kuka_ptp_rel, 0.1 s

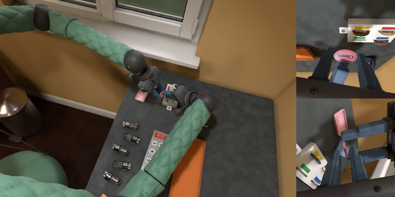R joints 45 40 -33 76 106 -93 -4, 857 -304 112, -16 80 -58, -37 49 79, 16. L joints 69 9 -81 84 55 -57 10, 846 -278 104, 37 -50 -79, 89 44 13, 39. Torso joints 677. Camera 415 -652 906, 38 40 -83, 79 -61 6

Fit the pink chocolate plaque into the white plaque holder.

R: PTP_REL {A1 -0.11, A2 -0.11, A3 -0.03, A4 0.08, A5 -0.11, A6 0.14, A7 0.02}
L: GRIP(37.1)
